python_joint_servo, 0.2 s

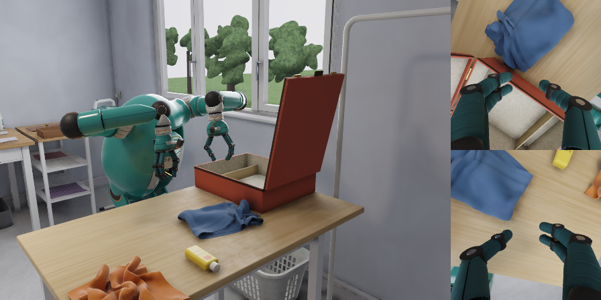R joints 76 94 -39 122 -86 94 -46, 435 -339 203, 16 -7 -98, 10 -99 9, 44, tips 0 -31 145, 12 30 146, -12 30 146. L joints 119 26 -69 82 -91 92 -81, 497 -94 222, 17 -6 -98, -94 -31 -14, 44, tips 0 31 145, 12 -30 146, -12 -30 147. Torso joints 425. Base. Camera 1335 -1296 624, -54 80 -25, 83 56 -1
right.servo_j([1.326, 1.636, -0.683, 2.133, -1.504, 1.636, -0.805])
right.gripper.move(0.044)
right.move_thumb(0.000, -0.031, 0.145)
right.move_index(0.012, 0.030, 0.146)
right.move_middle(-0.012, 0.030, 0.146)
left.servo_j([2.073, 0.462, -1.206, 1.437, -1.586, 1.608, -1.406])
left.gripper.move(0.044)
left.move_thumb(0.000, 0.031, 0.145)
left.move_index(0.012, -0.030, 0.146)
left.move_middle(-0.012, -0.030, 0.147)
torso.move(0.425)
base.move(0.000, 0.000, 0.000)

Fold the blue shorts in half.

right.servo_j([1.295, 1.626, -0.688, 2.156, -1.522, 1.600, -0.926])
right.move_thumb(0.000, -0.032, 0.145)
left.servo_j([2.050, 0.462, -1.226, 1.450, -1.607, 1.591, -1.497])
